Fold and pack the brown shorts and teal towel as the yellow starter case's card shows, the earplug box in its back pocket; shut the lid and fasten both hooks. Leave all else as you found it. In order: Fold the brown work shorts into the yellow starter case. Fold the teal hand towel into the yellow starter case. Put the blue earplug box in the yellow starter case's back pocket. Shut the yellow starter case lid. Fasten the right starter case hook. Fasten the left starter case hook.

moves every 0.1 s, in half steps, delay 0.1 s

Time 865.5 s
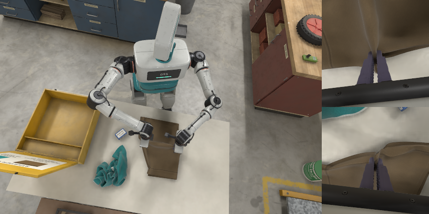C565 R504821330500600501516499599007e439732362 L553821323500600500516500599008e604761378

R498470499 L500470500
R498472501 L500472500
R498472501 L502470499
R498470501e500480506 L502470499500498500500
R498472501 L502472501
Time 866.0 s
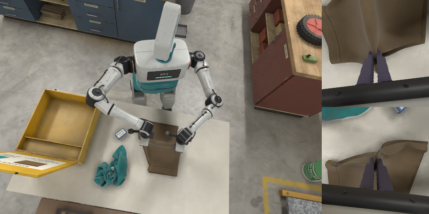C565 R504812330500600501516499599007e438729363 L553812322500600500516500599008e604757377

R498476501 L502474501
R498478501 L502478499
R498484501 L502484499
R498490501 L502488499
R498494501
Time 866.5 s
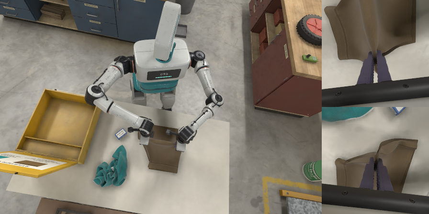C565 R504806330500600501516499599007e438725364 L553806323499600500515500599008e603754377

hold
hold
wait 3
R499494502 L502494501
R499486502 L503486503
R499476504 L503476503
